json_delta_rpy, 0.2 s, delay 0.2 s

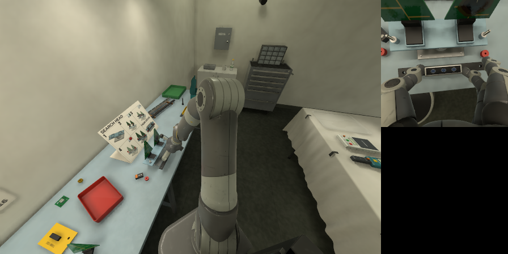R 583 -31 76, 38 23 -90, 59 -81 4, 85, tips 0 -58 176, 30 95 176, 0 51 178, -30 95 176. Camera 14 115 793, 66 -38 -65, -49 -87 0

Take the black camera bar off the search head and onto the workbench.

{"arm": {"position": {"x": 0.2, "y": -0.4, "z": -10.7}, "grip": 0.46}}
